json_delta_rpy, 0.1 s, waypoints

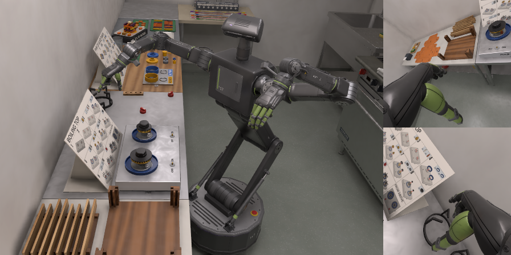R 524 -418 211, 17 -1 -99, 98 -9 17, 71, tips 15 -12 123, 15 105 124, 6 43 74, -10 40 66, -21 39 60. L 331 371 355, 0 0 -100, -100 0 0, 96, tips 15 12 123, 21 -106 124, 4 -106 125, -13 -107 122, -28 -104 102. Base. Camera 1328 1020 1060, -58 -60 -55, -74 67 5

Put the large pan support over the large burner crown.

{"right": {"position": {"x": 0.2, "y": 0.7, "z": 0.1}, "rotation": {"roll": 0.0, "pitch": 0.1, "yaw": -0.3}, "thumb": {"thumb_x": 0.1, "thumb_y": -0.1, "thumb_z": 0.0}, "index": {"index_x": 0.4, "index_y": 0.1, "index_z": 0.1}, "middle": {"middle_x": 0.0, "middle_y": 0.0, "middle_z": -0.1}, "ring": {"ring_x": 0.0, "ring_y": 0.0, "ring_z": 0.1}, "little": {"little_x": 0.3, "little_y": 0.0, "little_z": 0.0}}, "left": {"position": {"x": 0.2, "y": 0.8, "z": -0.3}, "rotation": {"roll": -0.1, "pitch": 0.0, "yaw": 0.0}}, "base": {"forward": -7.4, "left": -68.8, "turn_left": 3.1}}
